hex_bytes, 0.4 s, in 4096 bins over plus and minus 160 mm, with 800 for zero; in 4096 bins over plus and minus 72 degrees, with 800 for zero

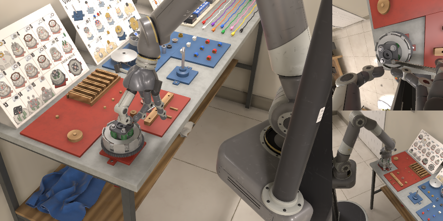R -97 737 893, -24 92 -31, 56 39 73, 14, tips 0 -20 158, 30 121 159, 0 18 160, -30 123 159. Base. Camera 862, 0 61 79, 100 -1 0

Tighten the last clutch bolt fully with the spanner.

82E733855818949B28E7F80080080080080E7F78008008008008008008008007FF
